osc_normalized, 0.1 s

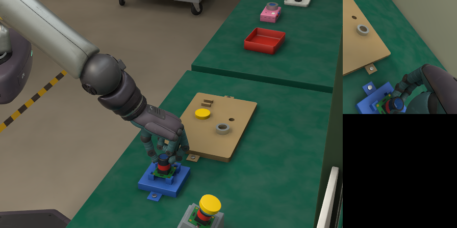R 481 -300 866, -1 0 -100, 100 1 -1, 17, tips 13 29 124, 24 60 125, 6 62 125, -10 42 56, -22 42 51. Camera 471 -1248 1577, 2 84 -54, 100 -5 -3

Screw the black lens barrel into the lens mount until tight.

[-0.003, 0.001, -0.002, 0.001, 0.004, -0.185, 0.95, 0.000, 0.000, 0.000, 0.000, 0.000, 0.000, 0.000, 0.000, 0.000, 0.000, 0.000, 0.000, 0.000, 0.000, 0.000]
